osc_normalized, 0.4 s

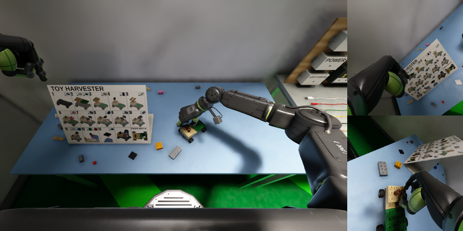R 456 -62 823, 1 2 -100, -15 99 1, 3, tips 19 34 106, 19 59 108, 7 45 62, -10 43 56, -22 42 51. L 400 362 1172, 0 -1 -100, -98 18 0, 0, tips 21 -44 80, 18 -47 124, 6 -43 74, -10 -40 66, -22 -38 60. Base. Head 0 54. Camera 96 2 1416, 59 0 -81, 0 -100 0

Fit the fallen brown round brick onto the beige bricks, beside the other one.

[0.000, 0.000, -0.026, 0.000, 0.000, 0.000, 1.00, 0.000, 0.000, 0.000, 0.000, -0.006, 0.000, 0.000, 0.000, 0.000, 0.000, 0.000, 0.000, 0.000, 0.000, 0.000, 0.000, 0.000, 0.000, 0.000, 0.000, 0.000, 1.00, 0.000, 0.000, 0.000, 0.000, 0.000, 0.000, 0.000, 0.000, 0.000, 0.000, 0.000, 0.000, 0.000, 0.000, 0.000, 0.000, 0.000, 0.000, 0.000, 0.000]
